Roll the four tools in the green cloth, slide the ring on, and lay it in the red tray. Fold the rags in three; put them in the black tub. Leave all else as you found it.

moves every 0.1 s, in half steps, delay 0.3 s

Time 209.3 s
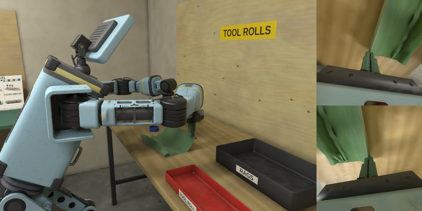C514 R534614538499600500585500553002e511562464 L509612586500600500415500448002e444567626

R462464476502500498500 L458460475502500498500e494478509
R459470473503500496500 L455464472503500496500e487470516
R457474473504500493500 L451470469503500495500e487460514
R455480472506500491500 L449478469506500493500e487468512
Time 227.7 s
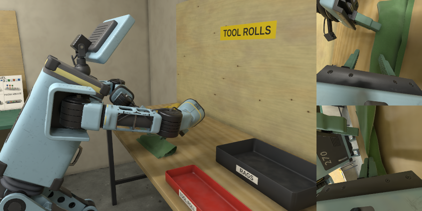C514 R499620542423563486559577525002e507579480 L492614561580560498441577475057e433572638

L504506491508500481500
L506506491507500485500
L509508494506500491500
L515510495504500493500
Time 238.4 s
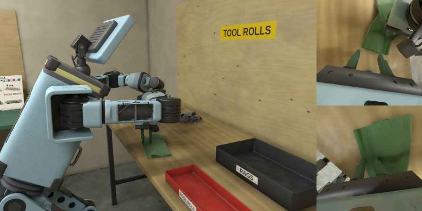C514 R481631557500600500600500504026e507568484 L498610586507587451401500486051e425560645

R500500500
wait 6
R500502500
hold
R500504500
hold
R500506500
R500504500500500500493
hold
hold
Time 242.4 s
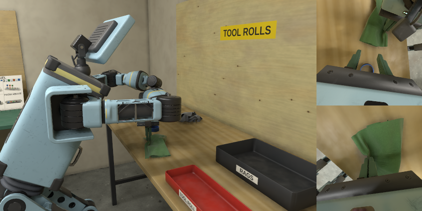C514 R484625557500600500600500504002e507565484 L493608594505589455401500489048e419558648

R525458499 L483496513508502502500
R531458498 L487496505508502502497
R537462499 L488496500510504502500
R543466499 L484498497510504500500
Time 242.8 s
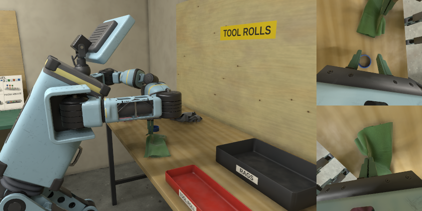C514 R488616557500600500600500504002e508561482 L488607599504592460400500491045e415556651

R547472498498500498500e500476490 L483498494510502500500
R552478496499500494500 L481496494510502500496
R558484498500500492500 L481496494508502502500
R562492497500500492500 L481502494508502502500
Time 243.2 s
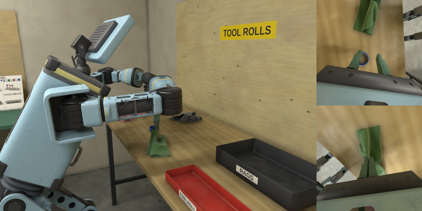C514 R497609557500600500600500504002e508557481 L485606599503594467400500493042e414553651

R564496497500500490500 L485498493508502500500
R564506497502500488500 L487498493506500501497
R564514499503500486500 L491500492504500501500
R562518498501500486500 L494502491504500501500
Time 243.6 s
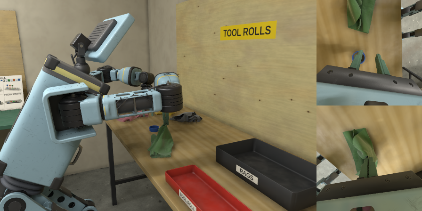C514 R511606556507600500600493504002e508555479 L480606597502596474400501494035e413551651

R561528500501500486500 L497502487
R557538500500500488500 L499500485502500500500
R551544500500500488500e501514504 L502502482504500501500
R543544501500500490500 L502502480504500501497
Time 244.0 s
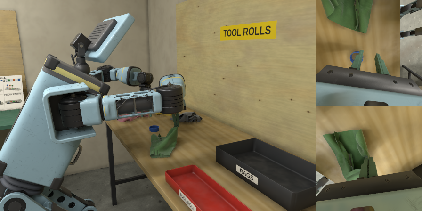C514 R525612556517599501599483504002e509557478 L479606595501597476400500494035e414551650

R533542501500500492500 L502502480
R524536501501500494500 L506500481502500498500e514490491
R518536500501500494500 L504504482e514492491
R515532499 L503502486e512496492
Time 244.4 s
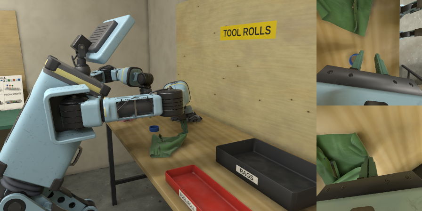C514 R533620556523597500597477504002e509560479 L480606591501598478400500494032e417551649

R510524500 L502502490
R508516502500500498500 L503502495500500500500
L501500496500500500497
L500500498500500500497
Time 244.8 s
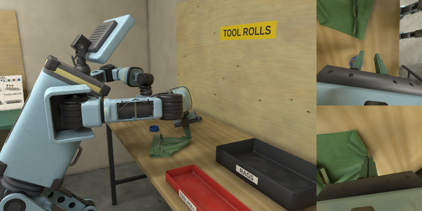C514 R536626556525597501597475504002e508564480 L480607588502598479400500494032e419550647

hold
hold
hold
hold
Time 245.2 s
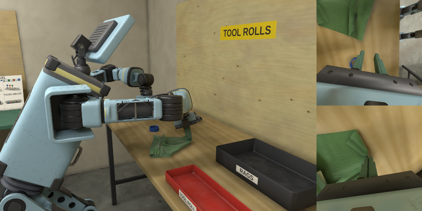C514 R536627556526597501597474504002e508564480 L481607588502598479400500494029e420550647

hold
R502506500
R502512500 L502500500
R502514498 L502500500502500500500
R504512499500500500510 L504500499502502500500
R504508501500500500507 L504502499
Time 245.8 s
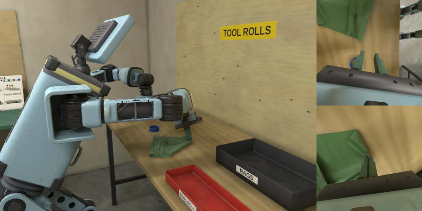C514 R536629556526597501597474504002e508565480 L481607588502598479400500494029e420550647

R502504502500500500504 L505502497
L507502497502500500500
R500500500500500500503 L509502498
R500492500 L508502500502502500500
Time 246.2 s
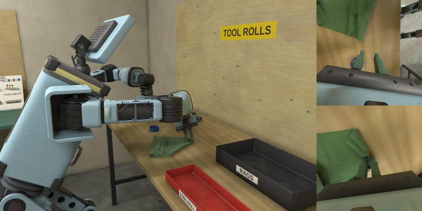C514 R537630556526597501597474504008e508566480 L481607588501598480400500495029e421550646

R500482500 L508504500502502500500
R500470500 L509504498
R498464498500500500505 L509504496504502501500
R493462486500500502500 L511504494
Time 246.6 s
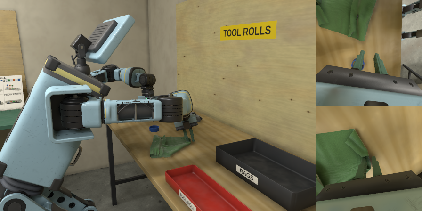C514 R537629556526597501597474504017e508565480 L483607587501598481400500496029e423550645

R483464472499502506503e506474471 L514506493504500499500
R471462455500502510500 L517510489504500499500
R461464441500502512504 L522512484504502501500
R456472438500502512500 L526516481506502501500
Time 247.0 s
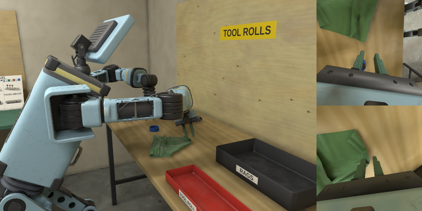C514 R536621554525597501597475504024e509561477 L485608586500599483400500497029e426550643

R451482441500502512500 L529518479506502499500e534498472
R450494447500502512500 L531518480506502499500e535500470
R449502453500502512500 L533518478506502499500e536502467
R444512454500502512500 L532522476506502499500
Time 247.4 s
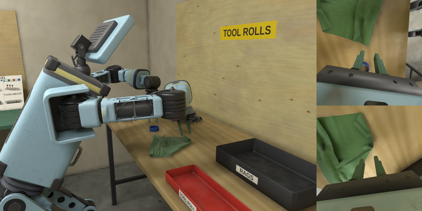C514 R526614540516599500599484502029e511558463 L491612582500599488400500498029e432550638

R444514454500502510500 L531518478506502499500
R442520453498502510500e497506456 L529518479508502500500
R446520456498502508500 L526516481508502500500
R451520461498502508500 L522516482506502499500
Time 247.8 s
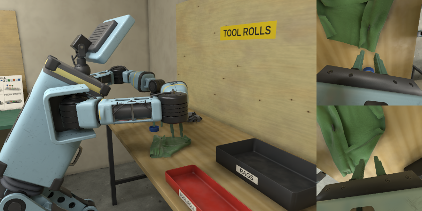C514 R516615531509600500600491501029e510560452 L497616578500600492400500499029e440551630

R456518466500502508500 L519512486506502499500
R468512477501502506500 L514508491
R479508483499502504500 L509506496504502501500
hold
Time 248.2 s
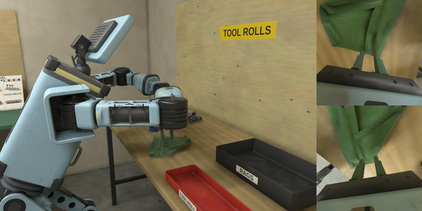C514 R504620522503600500600497499029e509562445 L503619574500600497400500501029e445553624

R496502497500500502500
hold
hold
R500504500 L500504500
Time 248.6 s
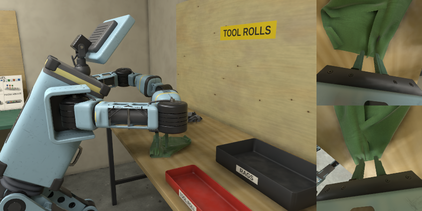C514 R500621519501600500600499498029e509562443 L504620573499600500400499502029e447553622

R498512498500502500500 L498512500
R499518496 L498520502
R497522495500502500500 L498524502
R497524495 L498526502e500504500
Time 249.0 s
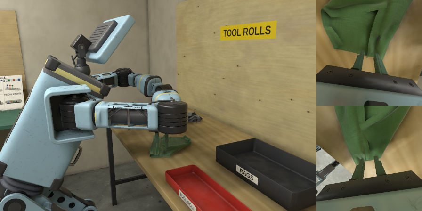C514 R500622519500600500600500498029e509563443 L504621573500600500400500502029e447554622

R499524496 L498524502e500504500
R500520498 L498520500
R500516500 L498518500
R500512500 L500512500
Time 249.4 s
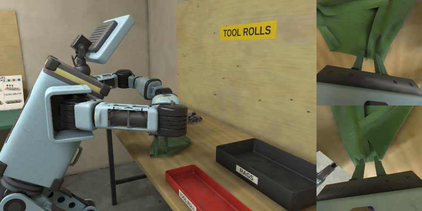C514 R500627518500600500600500497029e509566442 L504626573500600500400500502029e447555622

R500510500 L500510500
R500506500
hold
hold
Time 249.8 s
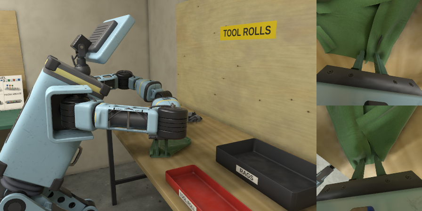C514 R500630518500600500600500497029e508567442 L504629573500600500400500502029e447557622

R500500500500500500490 L500500500500500500494
R500500500500500500490
hold
R500500500500500500504
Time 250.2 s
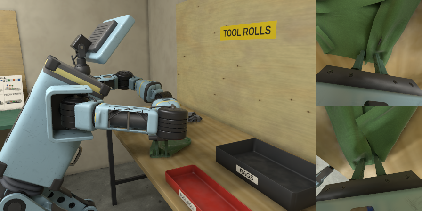C514 R500631518500600500600500497020e508567442 L504630573500600500400500502023e447557622

hold
hold
R500500500500500500494 L502500500500500500492
hold
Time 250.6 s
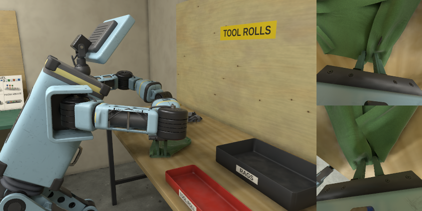C514 R500631518500600500600500497023e508567442 L504630573500600500400500502023e447557622

L500500500
hold
R500500500500500500493 L500500500500500498495
hold
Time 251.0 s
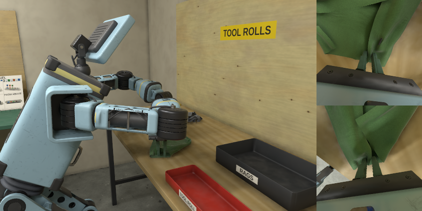C514 R500631518500600500600500497017e508567442 L504630573499600500400499502015e447557622

hold
hold
R500500500500500500497 L500500500500500502497
hold
R500500500500500500506 L500500500500500500504
